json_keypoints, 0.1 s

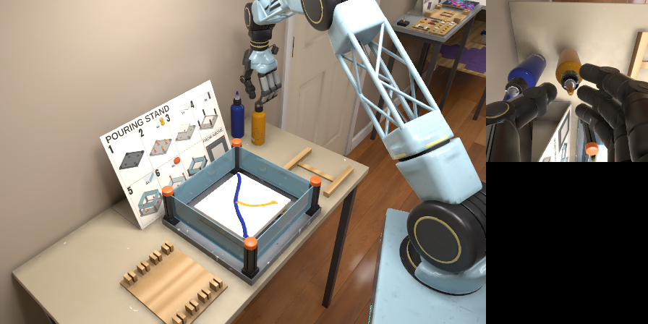R 641 -572 196, 0 0 -100, -93 36 0, 26, tips 0 -25 176, 30 24 178, 0 24 178, -30 24 178. Base. Camera 251 622 897, 27 -73 -62, -94 -35 0
{"arm": {"points": [641.1, -571.9, 316.1, 662.5, -580.2, 196.2, 620.1, -563.7, 196.1], "thumb": [0.0, -25.3, 175.9], "index": [30.3, 23.5, 177.8], "middle": [0.0, 23.5, 177.9], "ring": [-30.3, 23.7, 178.0]}, "base": [0.0, 0.0, 0.000]}

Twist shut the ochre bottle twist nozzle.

{"arm": {"points": [639.5, -570.5, 351.9, 670.5, -582.5, 232.0, 609.0, -558.6, 231.8], "thumb": [0.0, -37.3, 175.9], "index": [30.3, 34.5, 177.8], "middle": [0.0, 34.5, 177.9], "ring": [-30.3, 34.7, 178.0]}, "base": [0.2, 0.0, 0.000]}
